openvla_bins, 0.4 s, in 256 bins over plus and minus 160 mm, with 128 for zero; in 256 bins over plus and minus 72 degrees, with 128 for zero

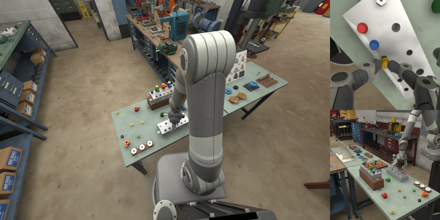R 71 112 874, 0 56 83, 13 -82 55, 9, tips 0 -18 176, 30 94 176, 0 14 178, -30 95 176. Base. Camera 866, 0 -59 -81

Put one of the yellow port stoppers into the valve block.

128 132 133 128 128 128 0 128 128 128 128 128 128 128 128 128 128 128 128 128 128 128
